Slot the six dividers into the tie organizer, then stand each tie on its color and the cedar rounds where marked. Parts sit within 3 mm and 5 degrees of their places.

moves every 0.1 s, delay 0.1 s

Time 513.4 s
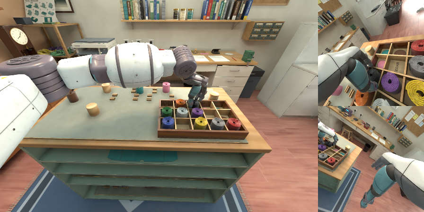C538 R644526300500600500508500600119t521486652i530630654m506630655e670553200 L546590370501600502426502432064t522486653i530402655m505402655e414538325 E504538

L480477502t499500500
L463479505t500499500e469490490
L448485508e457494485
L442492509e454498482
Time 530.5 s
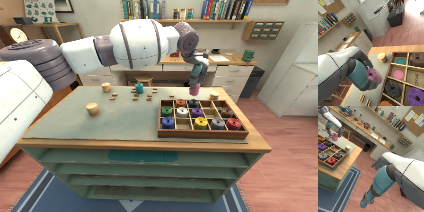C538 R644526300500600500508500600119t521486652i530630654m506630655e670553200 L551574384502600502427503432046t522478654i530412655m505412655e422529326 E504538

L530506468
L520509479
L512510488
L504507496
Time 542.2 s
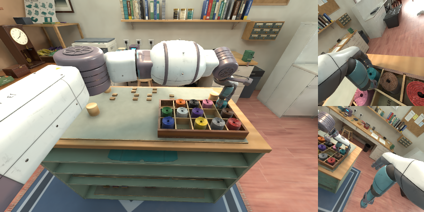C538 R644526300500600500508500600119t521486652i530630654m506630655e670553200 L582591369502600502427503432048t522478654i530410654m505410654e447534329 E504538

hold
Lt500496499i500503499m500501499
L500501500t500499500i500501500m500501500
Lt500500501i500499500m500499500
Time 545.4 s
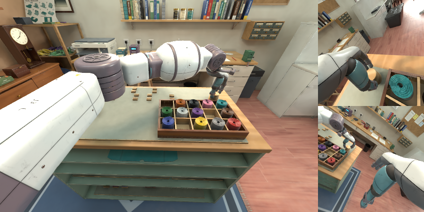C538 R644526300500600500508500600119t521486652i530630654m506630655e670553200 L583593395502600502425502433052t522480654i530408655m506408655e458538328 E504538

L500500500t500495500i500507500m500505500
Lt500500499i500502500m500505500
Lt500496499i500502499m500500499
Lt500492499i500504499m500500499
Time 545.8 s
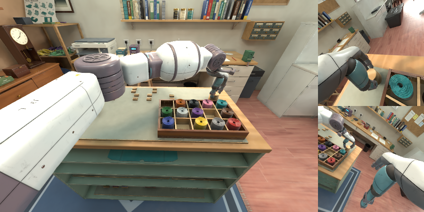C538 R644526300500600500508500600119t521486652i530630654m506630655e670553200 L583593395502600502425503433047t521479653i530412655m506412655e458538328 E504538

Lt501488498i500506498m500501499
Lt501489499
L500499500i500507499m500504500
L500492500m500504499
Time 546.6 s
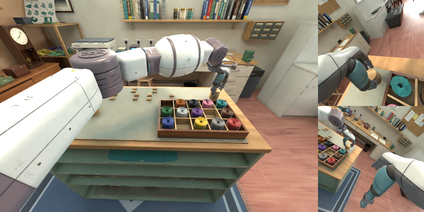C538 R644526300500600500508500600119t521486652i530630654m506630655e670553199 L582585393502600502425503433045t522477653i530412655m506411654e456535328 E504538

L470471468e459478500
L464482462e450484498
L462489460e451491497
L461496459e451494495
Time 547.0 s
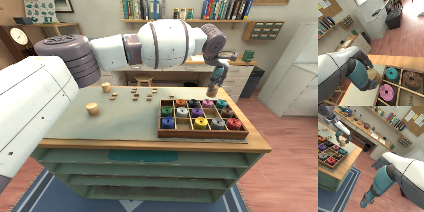C538 R644526300499600500508500600119t521486652i530630654m506630655e670553200 L570574380502600503426504433045t522477653i530412655m506411654e441527328 E504538

L461499459e452494493
L461500458499501501500e455496492
L461500458e455497490
L461502458e458499489
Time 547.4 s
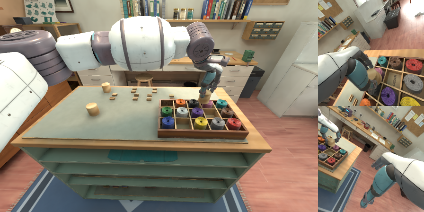C538 R644526299499600500508500600119t521486652i530630654m506630655e670552199 L554573363502600503425504434045t522477653i530412655m506411654e421524325 E504538

L462499459e459496487
L461503458e459500486
L462503460e461500485
L467505465e465502486
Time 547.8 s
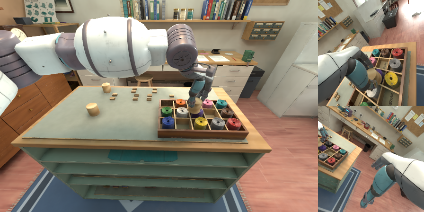C538 R644526300499600500508500600119t521486652i530630654m506630655e670553200 L538574347502600503425504434045t522477653i530412655m506411654e403524320 E504538

L473507471e473502488
L482509480e482504492
L490510489499501501500e490505496
L496508496e495502498
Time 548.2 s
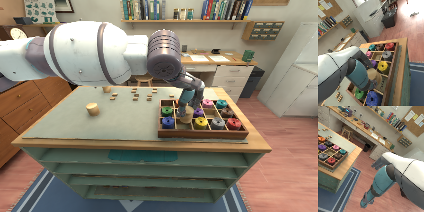C538 R644526300500600500508500600119t521486652i530630654m506630655e670553200 L528577336502600503425503434045t522477653i530412655m506412654e391525315 E504538

hold
hold
L500502499499500500500
hold
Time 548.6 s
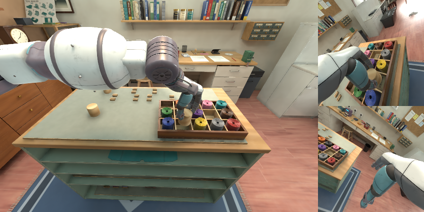C538 R644527300500600500508500600119t521486652i530630654m506630655e670554200 L527579336502600502425502434045t522477653i530412655m506411654e390527315 E504538

hold
L500500500
hold
L500501500
L500508500t501492499i499506499m500502500
L500517500499500500500i499505499
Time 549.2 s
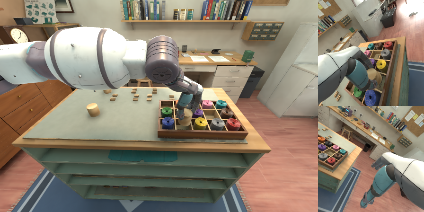C538 R644527300500600500508500600119t521486652i530630654m506630655e670554200 L528579336502600502425502434045t522477653i530412655m506411654e390527315 E504538

L499526500t500493499
L499529501t500494499i500505499
L500525500m500502499e500512501
L500517500i500504499
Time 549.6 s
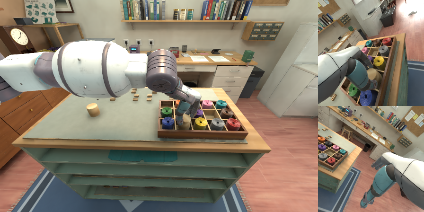C538 R644527300500600500508500600119t521486652i530630654m506630655e670554200 L527588336502600501424502434046t522478653i530412655m506411655e390533316 E504538

L500508500
Lm500501500
L500501500t501494500
hold
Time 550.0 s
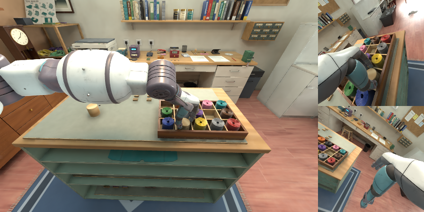C538 R644527300500600500508500600119t521486652i530630654m506630655e670554200 L527592336502600501425502434046t521478653i530412655m506411654e390535316 E504538

hold
Lt500497500i500502500m500501500
Lt500500499i500501500m500501500
Lt500501500i500499500m500499500
hold
Lt500501500i500498500m500498500
Lt501502500m500498500
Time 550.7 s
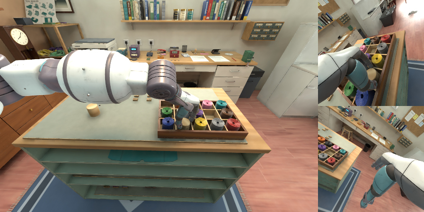C538 R644527300500600500508500600119t521486652i530630654m506630655e670554200 L528592336502600501424502434048t521479653i530411655m506410655e390535316 E504538

L500500500t501504500i500496500m500496500
L500498500t501505500
L500490500t501506500
L499483500
L499486500
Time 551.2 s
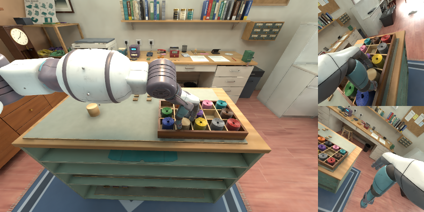C538 R644527300500600500508500600119t521486652i530630654m506630655e670554199 L528591336502600501424502435055t521482653i530407655m506406655e390534316 E504538

Lt500498500i500498500m500499500
L500500500t500495500
hold
L497498501t499500500i500497500m500497500
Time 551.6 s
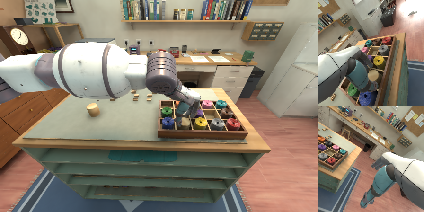C538 R644527300500600500508500600119t521486652i530630654m506630655e670554200 L527588336502600501424502434057t522482653i530405655m506405655e390532316 E504538

L483491504t500505500i500494500m500494500e485494491
L465484509e469491481
L451485513500499500500e457494473
L444491515e453499468
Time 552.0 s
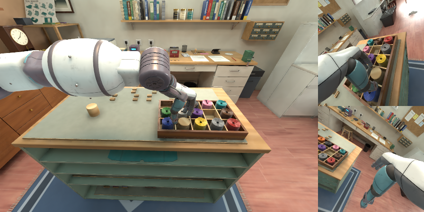C538 R644527300499600500508500600119t521486652i530630654m506630655e669554200 L521584338502600501425502434064t522484653i530400655m506400655e383530312 E504538

L442497515499498500500e455503466
L442499515e456505464
L442500515500499501500e459504463
L442500516500499501500e462506463
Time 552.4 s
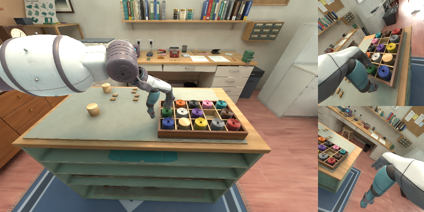C538 R644527300500600500508500600119t521486652i530630654m506630655e670554200 L498582344502600500426502433066t522485653i530399655m506399655e365531298 E504538

L442499516500498501500e466504463
L442501515e468507463
L442499516500498500500e470504462
L442501515e474505464
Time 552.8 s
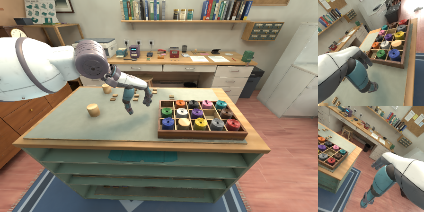C538 R644528300500600500508500600119t521486652i530630654m506630655e670554200 L474582350502600501427502432066t522485653i530399655m506399655e350534283 E504538

L442498516501498501500
L442500515
L442501515
L442500515500499500500e486503473
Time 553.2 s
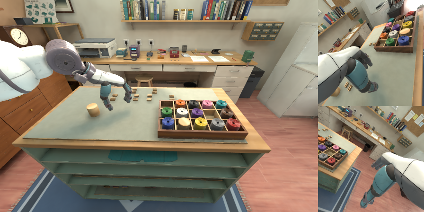C538 R644527300500600500508500600119t521486652i530630654m506630655e670554200 L451582356501600501428502430066t522485653i530399655m506399655e341536268 E504538

L442502515500498500500e487501473
L443502515
L449504514500498501500
L457510511
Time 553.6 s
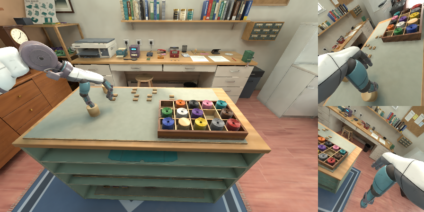C538 R644527300500600500508500600119t521486652i530630654m506630655e670554200 L428583363502600502430502429066t522485653i530399655m506399655e335538257 E504538

L472512508
L485513504
L495508502
L498503501
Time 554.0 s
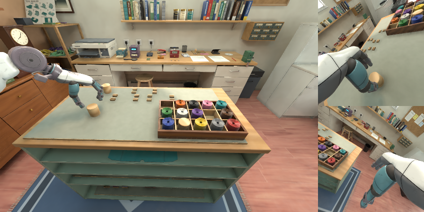C538 R644528300500600500508500600119t521486652i530630654m506630655e670554200 L415587366501600501430502428066t522485653i530399655m506399655e333539253 E504538

hold
hold
hold
L500508500t500495500i500503500m500504500e499508499
L499515500500500499500t500493500i500505500m500505500
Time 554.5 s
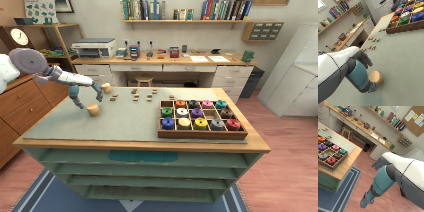C538 R644527300500600500508500600119t521486652i530630654m506630655e670554200 L414588366501600501430502428066t522485653i530399655m506399655e333540253 E504538

L499517500i500505500m500505500
L500510500t500496500i500505500m500505500
L500507499t500497500i500505500m500505500
Lt500502500i500505500m500505500
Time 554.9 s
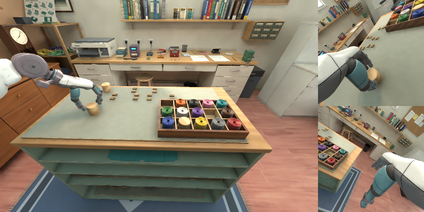C538 R644526299500600500508500600119t521486652i530630654m506630655e670553199 L414592366502600501430502428053t522479653i530406655m506406655e333541252 E504538

Li500506500m500505500
Li500506500m500505500
Li500506500m500505500
Li500501500m500506500
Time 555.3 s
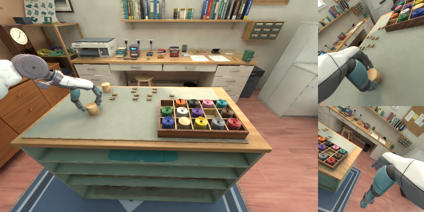C538 R644526299500600500508500600119t521486652i530630654m506630655e670553199 L414592366502600501430502428048t522481653i530412655m506412655e333541252 E504538

Li500499500m500506500
Lt500496500i500503499m500500499
Lt500492500i500506499m500500499
L500499500t500488499i500507499m500502499
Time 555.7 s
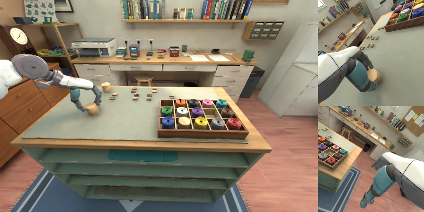C538 R644526299500600500508500600119t521486652i530630654m506630655e670553200 L414592366502600501430502428047t522481653i530414655m506415655e333541252 E504538

L501492500i500507499m500503499
L503482500t500489499i500508499m500505499
L510469501500499500500t501489499
L519462501i499508498
